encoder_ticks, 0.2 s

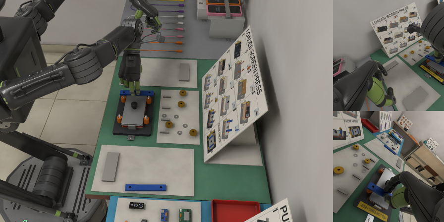R joints 106 -16 -107 61 -77 115 -18, 450 54 74, 1 -1 -100, -1 -100 1, 5, tips 15 39 123, 23 58 124, 6 61 125, -10 43 56, -22 42 51. L joints 114 77 -99 108 102 -62 26, 466 301 154, -6 -32 -95, -98 19 0, 22, tips 16 -21 106, 17 -73 107, 6 -43 74, -10 -40 66, -21 -39 60. Torso joints 297. Base. Camera 607 -860 934, -3 69 -73, 100 6 1
3257,1866,832,2745,1168,3359,1838,5,15,39,123,23,58,124,6,61,125,-10,43,56,-22,42,51,3350,2927,920,3273,3209,1347,2342,22,16,-21,106,17,-73,107,6,-43,74,-10,-40,66,-21,-39,60,297,0,0,2048

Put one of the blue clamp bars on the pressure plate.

3250,1861,832,2730,1181,3368,1865,0,17,48,119,23,55,123,6,55,123,-10,43,56,-22,42,51,3350,2927,920,3272,3209,1348,2341,23,17,-21,106,17,-74,108,6,-43,74,-10,-40,66,-21,-39,60,297,0,0,2048
